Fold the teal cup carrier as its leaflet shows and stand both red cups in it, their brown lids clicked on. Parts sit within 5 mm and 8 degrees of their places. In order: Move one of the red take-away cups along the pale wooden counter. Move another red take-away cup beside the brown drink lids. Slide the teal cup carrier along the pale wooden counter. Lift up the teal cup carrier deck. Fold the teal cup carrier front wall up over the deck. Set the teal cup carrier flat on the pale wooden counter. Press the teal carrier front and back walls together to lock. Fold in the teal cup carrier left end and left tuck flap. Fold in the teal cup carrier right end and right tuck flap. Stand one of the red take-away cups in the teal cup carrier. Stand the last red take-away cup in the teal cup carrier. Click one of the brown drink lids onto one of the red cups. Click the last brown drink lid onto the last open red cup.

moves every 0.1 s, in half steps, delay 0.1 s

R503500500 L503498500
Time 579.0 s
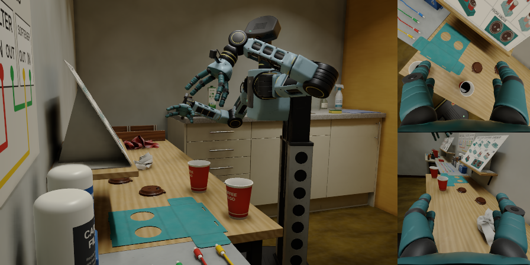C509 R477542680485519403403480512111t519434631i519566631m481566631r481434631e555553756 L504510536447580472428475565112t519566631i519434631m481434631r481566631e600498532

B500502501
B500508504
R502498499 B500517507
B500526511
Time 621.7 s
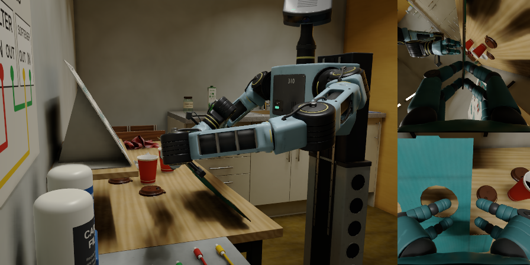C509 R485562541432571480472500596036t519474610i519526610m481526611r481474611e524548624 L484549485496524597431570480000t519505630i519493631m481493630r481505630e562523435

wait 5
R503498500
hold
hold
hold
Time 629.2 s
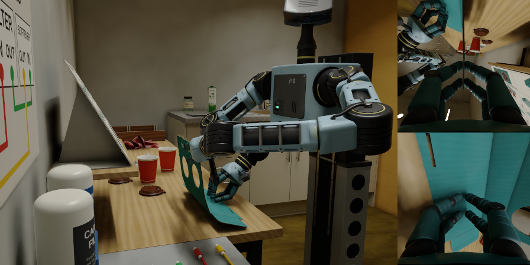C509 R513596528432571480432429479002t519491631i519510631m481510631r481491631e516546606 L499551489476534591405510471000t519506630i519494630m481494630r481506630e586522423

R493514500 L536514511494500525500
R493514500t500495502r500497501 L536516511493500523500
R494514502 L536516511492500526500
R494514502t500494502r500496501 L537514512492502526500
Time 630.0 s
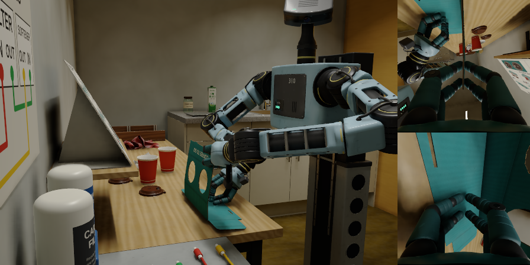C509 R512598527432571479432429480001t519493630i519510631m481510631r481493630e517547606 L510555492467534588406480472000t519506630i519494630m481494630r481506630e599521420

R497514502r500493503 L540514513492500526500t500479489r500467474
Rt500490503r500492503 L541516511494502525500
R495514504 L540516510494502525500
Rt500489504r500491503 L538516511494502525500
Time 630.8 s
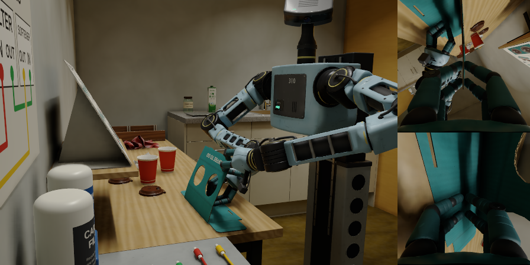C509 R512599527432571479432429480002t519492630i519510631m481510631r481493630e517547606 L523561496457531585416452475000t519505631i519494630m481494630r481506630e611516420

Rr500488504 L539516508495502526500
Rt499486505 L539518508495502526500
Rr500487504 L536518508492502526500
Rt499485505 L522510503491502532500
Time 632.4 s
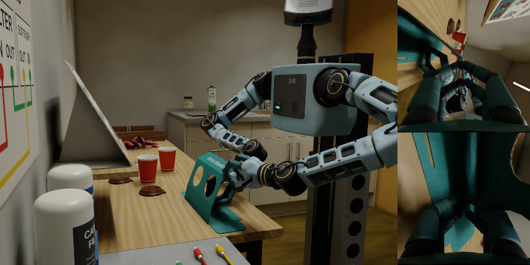C509 R511598527432570479432429480005t519488631i519510631m481510631r481489631e516546606 L523564496442511580469405491000t519504630i519492631m481495630r481507630e614521421

Rt499488503r500489503 L500498500500502503500
Rt499489503
hold
Rr500489503 L496498498499502508500
Rt499489503 L488500497494502522500
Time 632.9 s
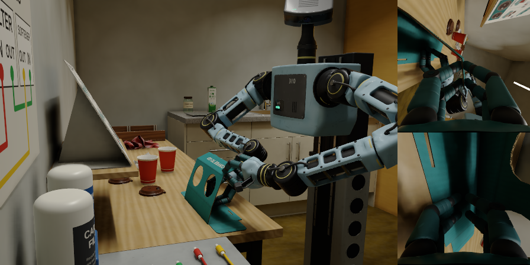C509 R511598527432570479432429480005t519489632i519510631m481510631r481489632e516546606 L523564496441511580470405491000t519504630i519492631m481495630r481507630e614521421

L480502493491502534500
Rt499490503r500490503 L474506492488502544500i500536472r500465472
L471508492488502547500
L471510492488502547500
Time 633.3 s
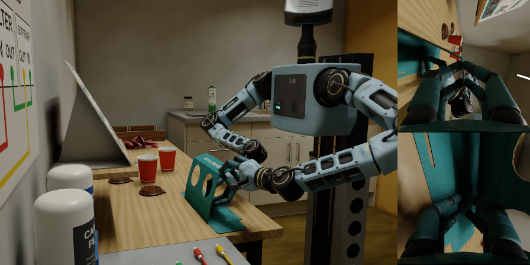C509 R511598527432570479432429480005t519489632i519510631m481510631r481489632e516546606 L520565495440505580487401496000t519504630i519492630m481495630r481507630e614525422

L468512491488502547500
L468512491487502545500
Rt499490502 L467514493485502546500
L467516493485502546500
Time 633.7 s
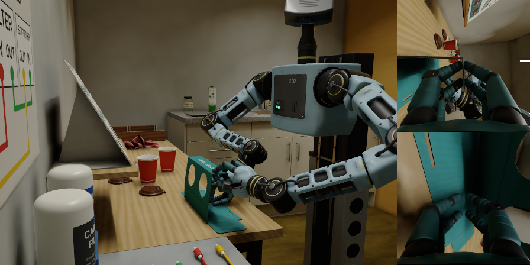C509 R511598527432570479432429480005t519489632i519510631m481510631r481489632e516546606 L515566493440495580513401503000t519504630i519493630m481495630r481507630e612533425

Rt499491502r500490502 L470514493487500540500
hold
L490506500
Rr500490503 L496504501498502504500
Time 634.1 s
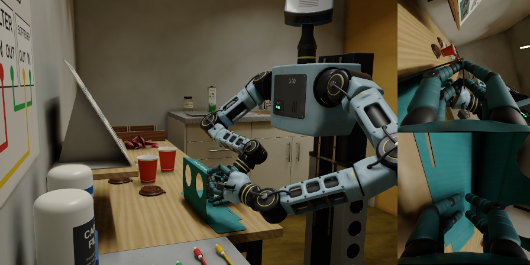C509 R511598527432571480432429480004t518489631i519510631m481510631r481490631e516546606 L511568492442488580532406510000t519505631i519493630m481495630r481507630e609540429

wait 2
L500502503
hold
L504506505501502494500
Rt500491503 L508510504502502489500
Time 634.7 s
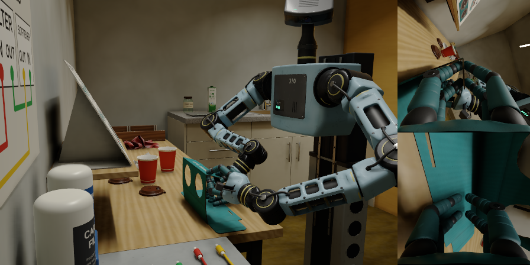C509 R511598527432570479432429480004t518490631i519510631m481510631r481490631e516546606 L510568492442487580534406510000t519505631i519493630m481495630r481507630e608541430

L512516506502502486500
L514522505502502483500i500533475r500465471
L515530506504502479500
Rr500491503 L515536506505502474500t499477487i500530477m500532475
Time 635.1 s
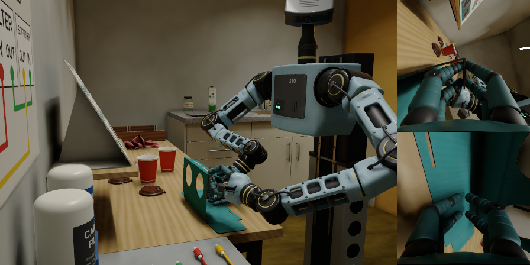C509 R511598527432570479433429480004t519489631i519510631m481510631r481490631e516546606 L512569492442489580530405508000t519508631i519496629m481494630r481506630e609540429

L515542506506502468500t500471483r500467475
Rt499492503 L515544506508502464500
L515540506508502461500
L518536507508502461500t500473484i500531476m500533475r500466475
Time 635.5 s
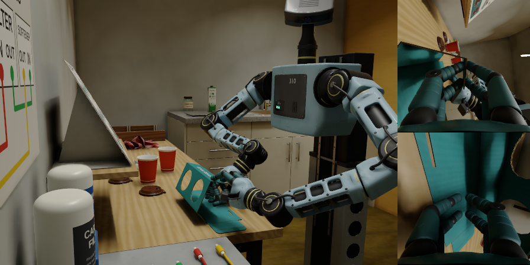C509 R511598527432570479432429480004t519490631i519510631m481510631r481490631e516546606 L514574493440493580516401504000t518509631i519497629m481494630r481506630e610540429

L515510506507502470500
L514480505
L514460505e506458478
L518454507
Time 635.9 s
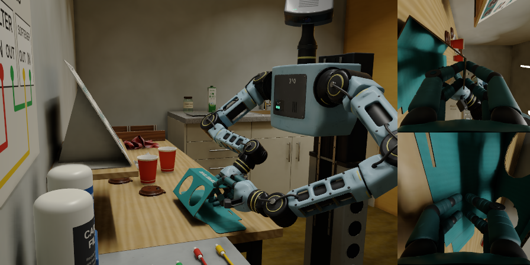C509 R511598527432570479432429480004t518490631i519510631m481510631r481490631e516546606 L517576494440499580500400499000t518508631i519496629m481494630r481506630e611537428

R499500506 L516464505499502498500
R497490510 L512480503498502501500
R493486543r500491503 L507490502498502504500
R487486585t500494502e496470584 L507496502498502507500t500475485i500532475r500466474
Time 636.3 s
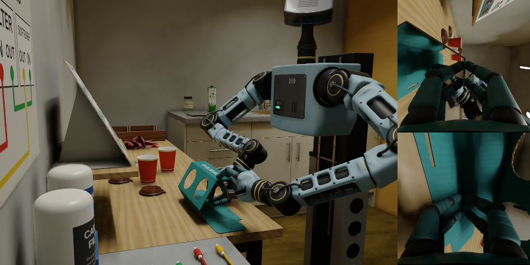C509 R511598527432571480432429480006t518488632i519510631m481510631r481488632e516546606 L519571495440501580499400500000t518507631i519496629m481494630r481506630e613532425

R482488619t500497501r500496502e502454619 L507498502498502507500
R479488634500500497500t501500500r500500501e511440634 L508500504498502507500
R475488627505502486500t500505498r500503499e517430628 L512506506495500514500
R475488609509502473500t500503497i500504500m500504500r500503497e519424614 L518512507494500522500
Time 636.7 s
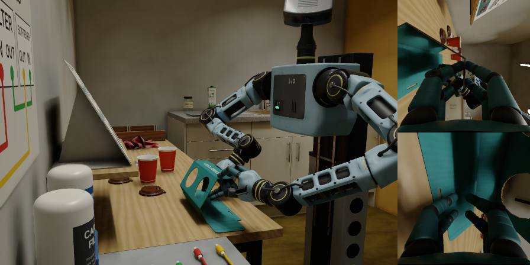C509 R508596543433571479432430479011t518482634i519510631m481510631r481482634e516540622 L519570495440499580502400501000t518507631i519496629m481494630r481506630e613532425

R473484593512502463500r500503497e519418598 L520516507492500529500
R472476582513502458500i500504500m500504500r500501498 L523516507491500532500
R471464567512500456500t500490500i500512500m500512500r500491499 L523520507491500534500
R469452551510500457500t500496500i500505500m500505500r500496500 L526524508489500536500
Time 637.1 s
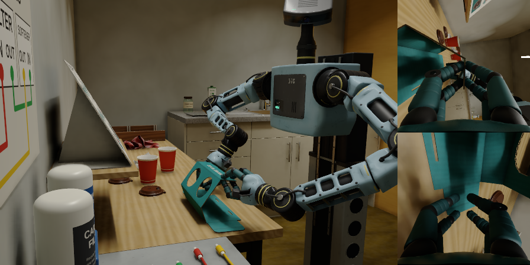C509 R504594559446583484421444476012t518486631i519514631m481514631r481485632e519527640 L522572495441494580516401505000t518507631i519496629m481494630r481506630e615535427

R468440534510500457500t500486500i500514500m500515500r500486500 L526526508489500538500t500476486i500532474e516540528
R468432517511502459500t500497500i500504500m500504500r500496500 L524528509487500540500e521546534
R468428501511502459500t500486500i500514500m500514500r500486500 L522530506487500540500e521550541
R472428486511500459500t500497500i500504500m500503500r500496500 L520530507489500538500e519548541
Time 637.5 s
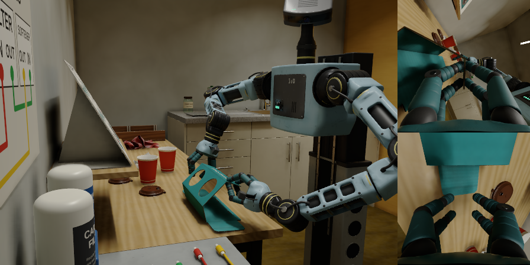C509 R499587566464593489411462473031t518476631i519523632m481524631r481476632e520517646 L526575497442488581533406510000t518507631i519496629m481494630r481506630e617540431

R477436467510500457500t500486500i500514500m500514500r500486500 L516522505492500529500e514536532
R485446451510500457500t500497499i500504499m500504499r500496499
R492458436511500459500t500487499i500514499m500514499r500486499
R498470428511498459500t500497500i500504500m500504500r500496500 Lt500476487i500533473
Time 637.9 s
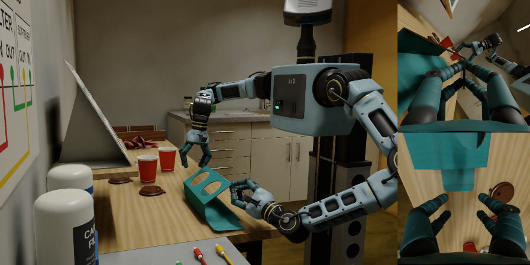C509 R495576562489599497405488472054t518464631i519535632m481535631r481465632e514513639 L529580498446481582552416515000t518507631i519496629m481494630r481506630e620547436

R505478424511498459500t500486500i500515500m500515500r500485500
R506486422511500459500t500493501i500505500m500505500r500496500e457504397
R507492420511500459500t500486500i500515500m500515500r500485500e464506389
R509498416510500457500t500479498i500523498m500523498r500477498e472512383
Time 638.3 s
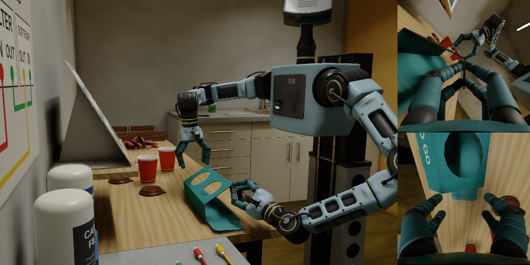C509 R495572551512599504405513472076t518453631i519546632m481546631r481454632e505513623 L529580498446481582552416515000t518507631i519496629m481494630r481506630e620547436

R514502406510500460500t500469491i500533491m500533491r500467491e480516374
R518506401509500466500t500476490i500526490m500526490r500474490e491518372
R515506424505500476500e496510402
R511504454e501506444
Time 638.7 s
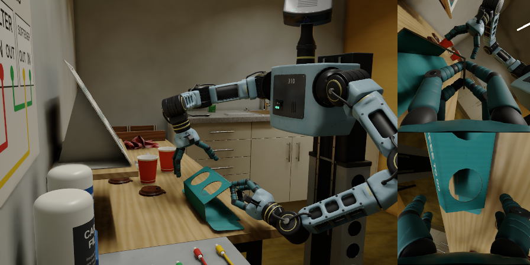C509 R497572536535593511411537474111t518424625i519574626m481574626r481426626e502515603 L529580498446481582552416515000t518507631i519496629m481494630r481506630e620547436

Li500533472
hold
hold
hold
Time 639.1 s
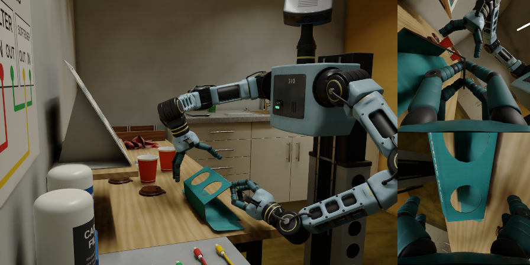C509 R499572530540591512413542474111t518420622i519580622m481580622r481420622e502516596 L529580497446481582552416515000t518507631i519496629m481494630r481506630e620547436

hold
hold
R500500503 L500500503
Lt500477487i500534471
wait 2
R513522508500500503500i500499500r500501500 L501500502
R526546511499502506500t500503502i500494503m500495503r500506503
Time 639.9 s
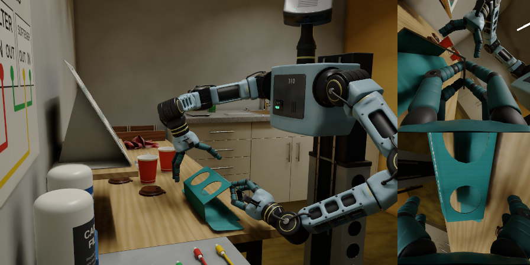C509 R499572530540591511413541474111t518420622i519580622m481580622r481420622e502516596 L529580498446481582552416515000t518508631i519496629m481494630r481506630e620547436

R532560513499502506500t500502502i500498502m500498502r500502502
R531558511498502507500t500502501i500496502m500496502r500504502
R524544509t500503502i500498502m500498502r500501502
Rt500510506i500491506m500490506r500509506
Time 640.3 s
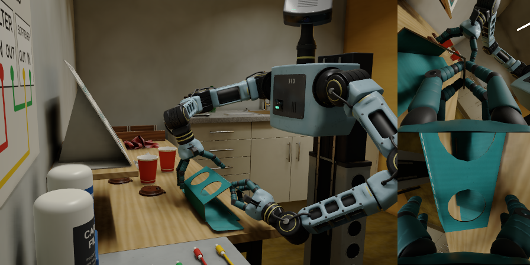C509 R502580532537592511411539475111t518422623i519577624m481578624r481423624e503520599 L529580498446481582552416515000t518508631i519496629m481494630r481506630e620547437

Rt500501501i500498501m500498501r500502501
R502498503t500505503i500491504m500491504r500509504 Lt500477488i500534470
Rt500503502i500496502m500497502r500504502
Rt500503503i500498502m500499502r500502502
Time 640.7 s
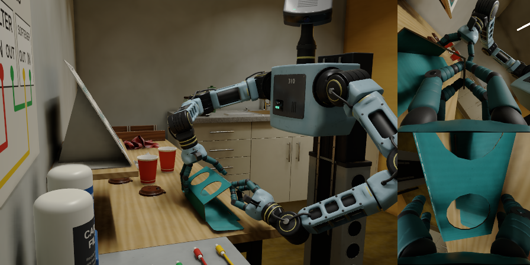C509 R504583532536593510411537475111t518426626i519572627m481572627r481428627e503521600 L529580498446481582552416515000t518508631i519496629m481494630r481506630e620547437

Rt500503502i500499501m500500501r500501501
R501498502t500501500
Rt500507503i500491504m500490504r500510504
Rt500511504i500484506m500483506r500517506
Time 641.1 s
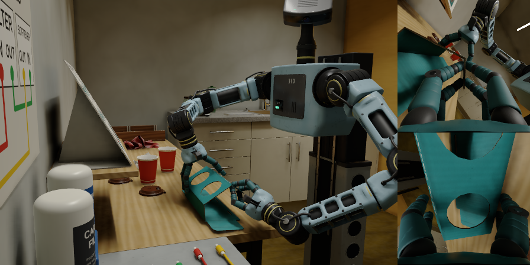C509 R504583532536593510411537475111t518431629i519569629m481570629r481431629e503521600 L529580498446481582552416515000t518508631i519496629m481494630r481506630e620547437

Rt500512504i500482505m500481505r500518505 Lt500488495i500520487m500518490r500481489
Rt501497499i500503499m500503499r500496499 Lt500499500i500499500m500501500r500501500
Rt501495498i500505498m500505498r500495498 Lt500502500i500497500m500498500r500503500
Rt501495498i500506498m500506498r500494498 Lt500503499i500496500m500497499r500505500
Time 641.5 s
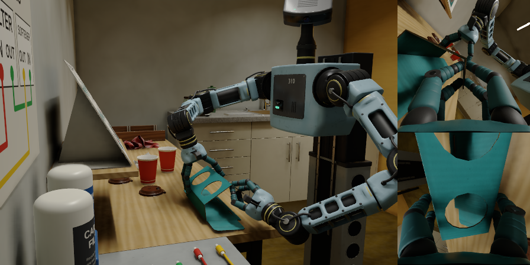C509 R504583532537593510411538475111t518434631i519565631m481565631r481434631e503521600 L529580497446481582553416515000t518509632i519494630m481493631r481507630e620547437

Ri500503499m500503499r500497499 Lt500510499i500490500m500490500r500510500
Rt499500500i500501500m500501500r500500499 Lt500514499i500482500m500485500r500516500
Ri500499500m500499500r500501500 Lt500511500i500486501r500516500
Li500492501m500492500r500508500
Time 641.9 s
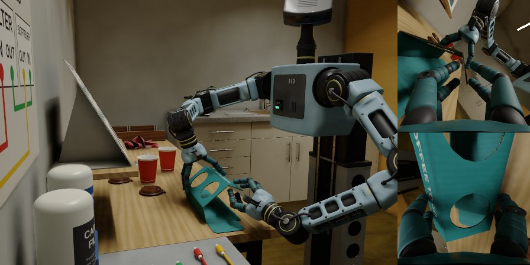C509 R504583532536593510411538475111t519431629i519569630m481569630r481431629e503521600 L529580498446481582552416515022t518520631i519482630m481482631r481520631e620547437

Rt500501501 Lt500501500r500501500
Rr500502501
hold
Rt500502500
Rr500502501
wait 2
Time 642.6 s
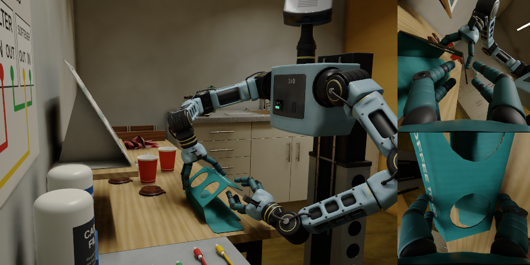C509 R504583532536593510411538475111t518432630i519569630m481569630r481431630e503521600 L529580498446481582552416515030t518523631i519477631m481477631r481523631e620547436

Rt500502501i500495502m500495502r500506502
Rt500505502i500490503m500491503r500510503 L502498496498500501500
Ri500491503 L508498471492500503500e511490494
Rt500508503i500488503m500489503r500512503 L516498448484500505500t500502500i500498500m500498500r500502500e523480490
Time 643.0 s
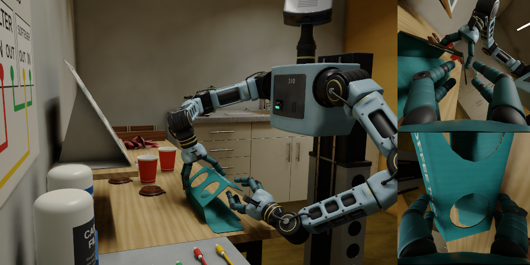C509 R504583532536593510411538475111t518433630i519567630m481566630r481434631e503521600 L529580497446481582552416515030t518523631i519477631m481477631r481523631e620547436

Ri500491503 L518498444473502508500e527476489
Rt500504501i500493502m500493502r500508502 L515496454464504512500t500504500i500496500m500496500r500503500e527476489
Rt500501500i500497501m500497501r500504501 L511496464456506515500e524478492
Rt500499500i500499501m500499501r500502501 L507496470452508516500t500504500i500496500m500496500r500504500e521480494
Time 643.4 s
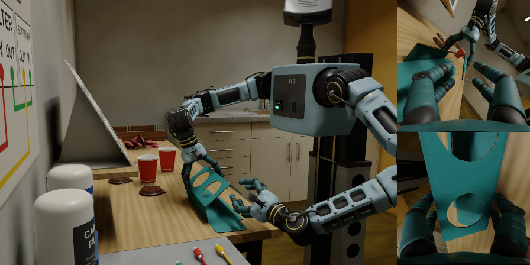C509 R504583532536593510411537475105t518439632i519561632m481561632r481439632e503521600 L531580489447490584555421525034t518525631i519475631m481475631r481525631e624543435

Rm500500501r500501500 L501500472452508516500e513488498
Rt500499500i500501500m500501500r500500501 L493504475455510517500t500503500i500496500m500496500r500504500e506498501
Rr500501500 L486508481455512517500e495508504
Rr500501500 L479510489455514517500t500504500i500496500m500496500r500504500e484508499
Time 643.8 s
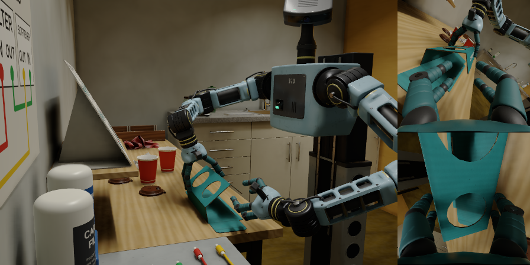C509 R504583532536593510411537475108t518437632i519562632m481562632r481438632e503521600 L532580485451506587562433540041t518529631i519472631m481472631r481528631e627541434

L476510495455516517500
Rt500499500m500501500 L474510499455516517500t500504500i500496500m500496500r500504500
Ri500500499 L474510502455518517500
Rr500501501 L472512503455520517500t500504500i500496500m500496500r500504500
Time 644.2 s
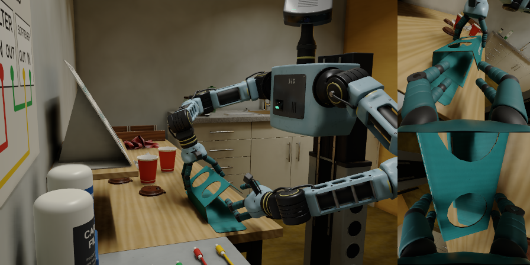C509 R504583532536593510411537475110t518436632i519563632m481563632r481437631e503521600 L528583483457526587573453550049t518533631i519468631m481468631r481532631e623541433

Rm500499500 L472512503456522515500
L475514504456524515500t500504500i500495500m500496500r500505500
Ri500500501 L478514504458524514500
L478516504458526514500t500504500i500496500m500495500r500504500
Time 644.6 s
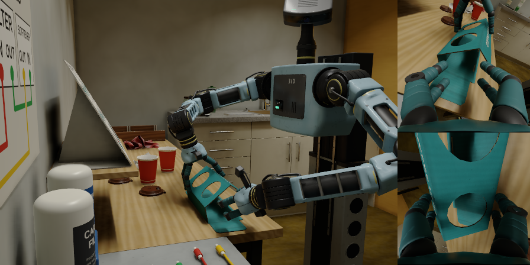C509 R504583532536593510411538475111t518435632i519563631m481563632r481436631e503521600 L524586483464543583582472550057t518537631i519464631m481464631r481536631e617540431

L481518504460528513500i500497500r500503500
L481520504460530513500i500497500r500503500
Rr500502500 L484522505461530512500
L485526504464530512500
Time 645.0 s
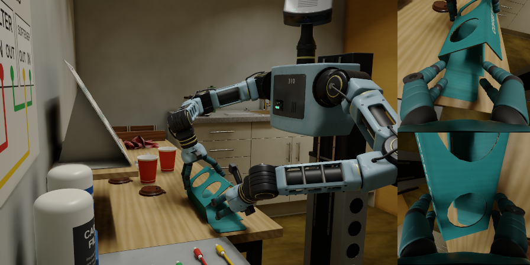C509 R504583532536593510411538475111t518435632i519564632m481563632r481436631e503521600 L520589483473559576591489541064t518540631i519460631m481460631r481540631e610541430

L488540504473524508500
R501500502 L491550504484516505500
L495542504
L498524504496502501500
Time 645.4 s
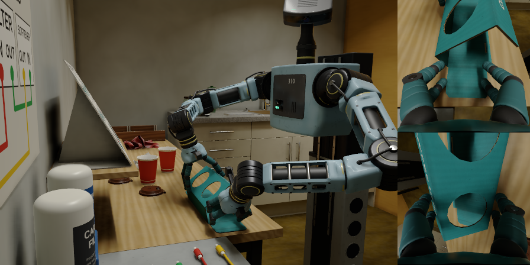C509 R504583532536593510411538475111t518435632i519564632m481563632r481436631e503521600 L518595484480569569596499528065t518541631i519459631m481459631r481541631e603544431

hold
Ri500499500 Lr500499501
hold
Lr500499502
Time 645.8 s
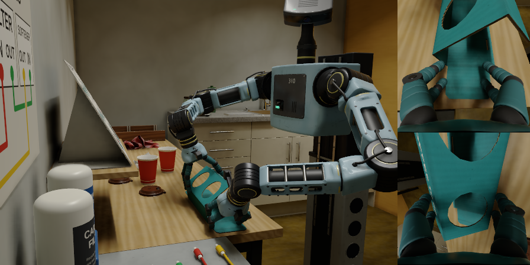C509 R504583532536593510411537475111t518435632i519564632m481564631r481436631e503521600 L518597484482571568596498527065t518541631i519459631m481459631r481541630e602545432

R504506505499500506500r500501500 L503512500
R510518513496500515500i500500501m500501500r500501500 Lm500499501
R514526515494502525500t500503501i500494502m500494502r500508503
R514524512492502529500t500506502i500490503m500490503r500512504 Lr500499502
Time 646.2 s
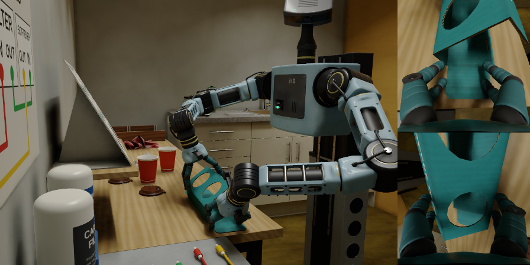C509 R505584533533594509410535474111t518435631i519564631m481564631r481435630e503521601 L518597484482571568596498527065t518541631i519459631m481459631r481541631e601545432

R509518506491500532500i500489503m500489503r500512504
R505516504491500532500t500506502i500489503m500489503r500512503
R504516502492500529500t500505501i500489502m500489502r500512502
R504516502492500529500t500506501i500489502m500489502r500513502
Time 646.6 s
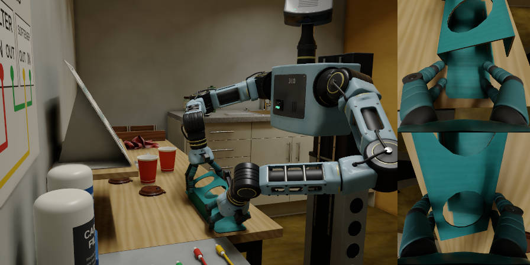C509 R506587534517599505405517474104t519439633i519560633m481560633r481440632e503521606 L518597484482571568596498527065t518541631i519459631m481459631r481541631e602545432

R504514502492500526500t500506501i500488502m500488502r500514502 Lm500500499r500499501
R504514502494500525500i500490502m500490502r500511502e500494510
R502514503494500525500t500501501i500495502m500494502r500506502
R501514502494498525500t500499500i500498501m500497501r500503501
